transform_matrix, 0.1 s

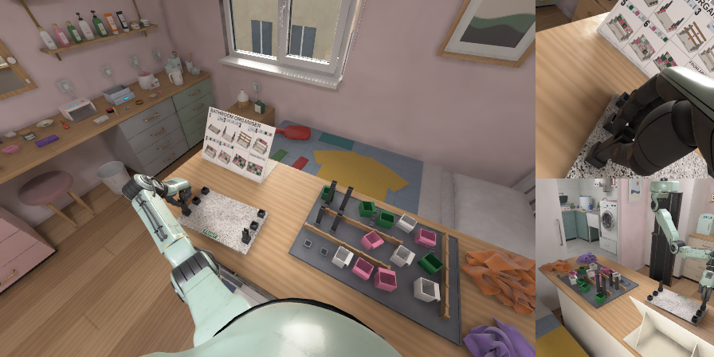R 493 577 112, 1 1 -100, 100 -4 1, 15, tips 19 39 148, 31 73 149, 8 74 150, -13 52 68. Base. Camera 105 28 844, 64 24 -73, 35 -94 0
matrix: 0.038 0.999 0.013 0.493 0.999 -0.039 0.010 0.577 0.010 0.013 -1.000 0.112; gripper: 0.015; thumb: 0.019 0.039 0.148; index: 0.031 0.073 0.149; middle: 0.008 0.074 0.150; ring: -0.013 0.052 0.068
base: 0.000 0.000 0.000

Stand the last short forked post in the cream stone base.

matrix: 0.038 0.999 0.013 0.492 0.999 -0.038 0.010 0.576 0.010 0.012 -1.000 0.106; gripper: 0.000; thumb: 0.019 0.047 0.147; index: 0.030 0.069 0.148; middle: 0.008 0.069 0.148; ring: -0.013 0.051 0.068
